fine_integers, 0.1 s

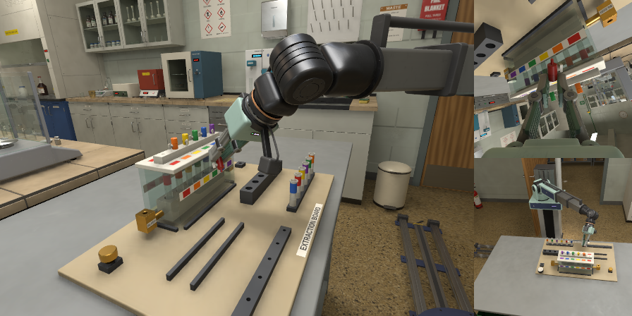R 712 474 1038, 72 -20 -67, 47 84 26, 12. Base. Camera 457 888 1193, 44 -84 -32, -89 -45 -3
71181,47357,103777,7088,21918,422,1158,0,0,0

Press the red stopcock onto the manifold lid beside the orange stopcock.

78036,50271,107710,3549,18053,-897,0,-2,-16,0
